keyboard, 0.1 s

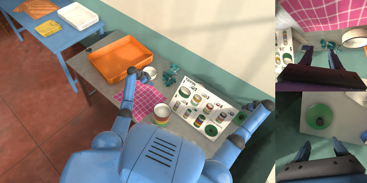R 789 1157 668, 9 90 42, -98 0 21, 70. L 97 1146 914, 63 75 20, -31 0 95, 49. Base. Camera 1298, 0 81 58, 100 1 0

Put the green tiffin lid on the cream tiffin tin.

R> f7 L> f7
